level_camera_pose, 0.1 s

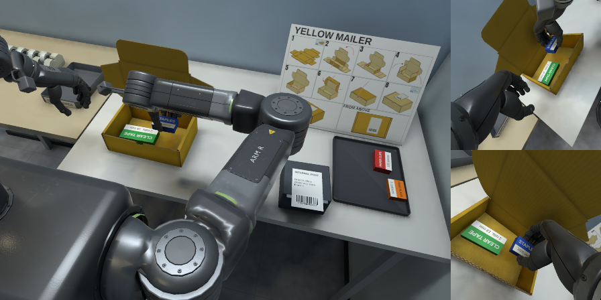R -158 612 608, 0 100 0, 19 0 98, 35, tips 15 22 124, 21 72 125, 4 72 125, -12 71 122, -28 70 109. L -379 555 595, 0 100 0, -70 0 -71, 31, tips 14 -24 124, 21 -69 125, 4 -69 125, -12 -70 122, -28 -73 109. Base. Camera 712, 2 77 64, 100 -3 0
R460653402500600500519500598035t500500500i500500500m500500500r500500500l500500500 L405639399500600500430500429031t500500500i500500500m500500500r500500500l500500500 B500500500

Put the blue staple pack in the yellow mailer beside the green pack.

R461662403500600500519500598020t500514497i500493499m500498500r500497499 Li500501500
